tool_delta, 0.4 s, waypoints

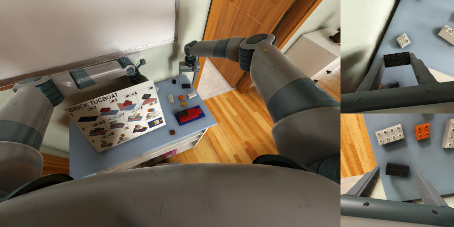R 122 674 638, 0 100 -1, -100 0 -5, 88. L -162 658 575, 22 93 29, 81 -1 -58, 62. Base. Head -5 61. Camera 725, 0 87 49, 100 0 0

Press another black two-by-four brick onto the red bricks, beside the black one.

R500500501500500500501 L571611400510487457490
